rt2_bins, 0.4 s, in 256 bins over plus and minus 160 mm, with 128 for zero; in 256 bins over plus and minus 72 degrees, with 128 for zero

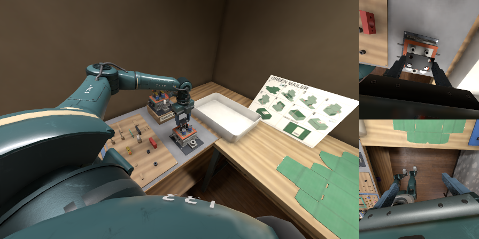R 367 -310 493, 0 0 -100, 0 -100 0, 110. L 495 340 130, -1 -2 -100, 96 -26 0, 65. Base. Head 38 42. Camera 95 51 583, 58 46 -67, 62 -79 0

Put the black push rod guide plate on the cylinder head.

0 128 128 128 128 128 128 0 128 128 114 128 128 128 112 128 128 128 128 128
